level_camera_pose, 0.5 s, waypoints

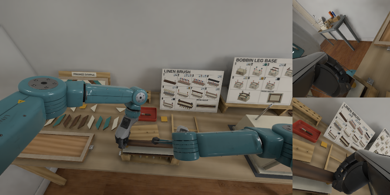R 140 504 247, 0 100 0, 46 0 89, 21, tips 15 28 124, 21 66 126, 3 63 124. L -97 504 263, -1 100 0, 42 0 91, 22, tips 16 -28 124, 22 -64 126, 4 -65 125. Base. Camera 1424, 0 67 74, 100 0 0
R535626312500600500546500589021t500500500i500500500m500500500 L476626316499600500542500591022t500500500i500500500m500500500 B500500500

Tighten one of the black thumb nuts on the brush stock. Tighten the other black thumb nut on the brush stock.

R534625312500600500461500592029t500497500i500503500m500504500 L476625316499600500458499591030t500504500i499496500m500496500
